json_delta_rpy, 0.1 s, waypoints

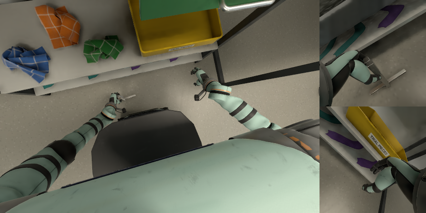R 360 -312 360, 0 0 -100, 100 0 0, 44, tips 12 11 104, 18 67 105, 3 68 105. L 359 126 134, -4 -31 -95, -99 -9 7, 14, tips 12 -21 104, 12 -58 105, 5 -38 52. Base. Head -15 62. Camera 299 -17 1005, -7 -12 -99, -22 -97 13

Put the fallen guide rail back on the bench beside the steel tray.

{"right": {"position": {"x": -0.3, "y": 0.1, "z": 0.3}, "thumb": {"thumb_x": 0.2, "thumb_y": 0.7, "thumb_z": 0.0}, "index": {"index_x": 0.0, "index_y": 0.2, "index_z": 0.0}, "middle": {"middle_x": 0.0, "middle_y": 0.1, "middle_z": 0.0}}, "left": {"position": {"x": -0.1, "y": 0.4, "z": 4.5}, "rotation": {"roll": 0.0, "pitch": -0.1, "yaw": 0.0}, "grip": 0.00, "thumb": {"thumb_x": 5.2, "thumb_y": -32.8, "thumb_z": -14.1}, "index": {"index_x": 6.1, "index_y": 32.4, "index_z": -14.7}, "middle": {"middle_x": 0.0, "middle_y": -0.1, "middle_z": 0.7}}, "base": {"forward": 0.2, "left": 1.0, "turn_left": 0.0}, "head": {"pan": 0.3, "tilt": 0.0}}
